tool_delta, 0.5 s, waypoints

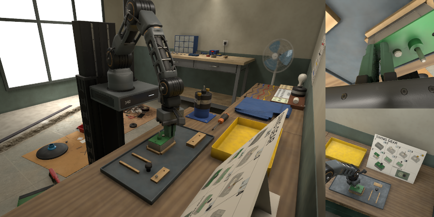R 36 372 675, 0 100 0, -87 0 -50, 7. Base. Camera 432, 1 37 93, 100 -2 0

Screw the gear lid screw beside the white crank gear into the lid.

R500500500500500500515 B500500500
